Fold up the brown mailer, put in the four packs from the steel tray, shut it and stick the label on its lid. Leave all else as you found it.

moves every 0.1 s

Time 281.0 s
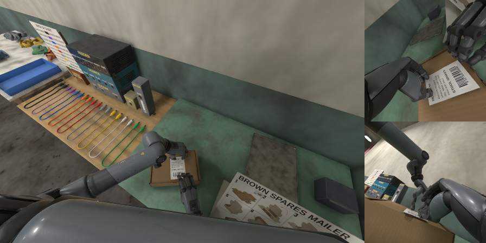C553 R498663286466544583504412547023t517527624i525567624m506566624r486567621e583617211 L494670316499600500404499474026t517475624i525432625m506433625r486433621e405610254

R510488475t500486500i501514500m500514500r499513500 L498503499t499502500
R511485473t500485500i501515500m500515500r499514500 L497496494
R511483474r499510500 L496488487500499500500i500498501
R509484478 L498488474t500498500i500502500
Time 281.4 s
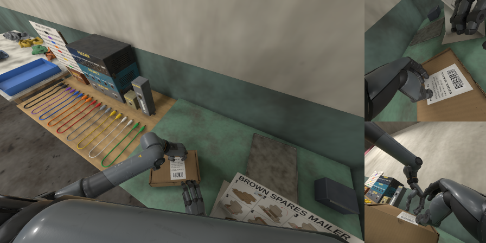C553 R503656275466544583504412548055t517511624i527582624m506582624r484582621e590611204 L493666311499600500404499473029t516477624i526430626m506433625r486433621e403610251

R506488483 L500496464t501497499i500504499
R503494491 L501508474t501497500
L501517491
L500514500t500499500e504504496
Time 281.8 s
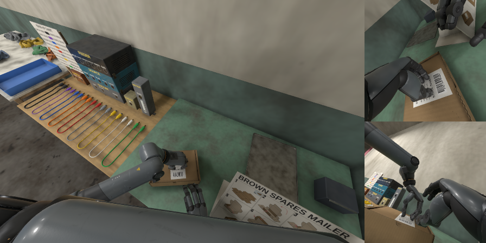C553 R504654272466543583504412547056t516510624i527583624m506583624r484583621e593609203 L494670303499600501404499473024t517474624i525433625m506434624r486433621e402610244

hold
L499504500
L499503500
R500500500 L499495497t499498499
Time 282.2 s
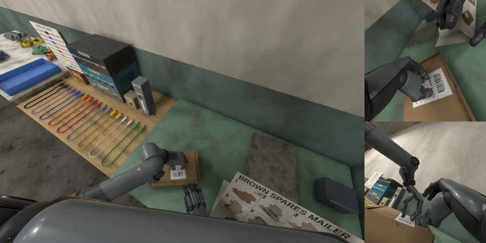C553 R504654272466543583504412547056t516510624i527583624m506583624r484583621e593609202 L493670303499600500404499473024t517474624i525433625m506433624r486433621e402610243

L500487491
L501487479t500499500
L501495469
L501508477
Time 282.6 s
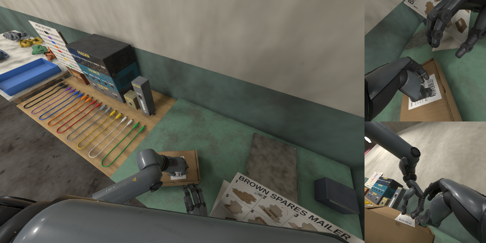C553 R504654272466543583504412547056t516510624i527583624m506583624r484583621e593609202 L494666293499600500404499473023t517472623i525433625m506433624r486433621e400609237

L501517492
L500514500t500501500
L500506502
hold
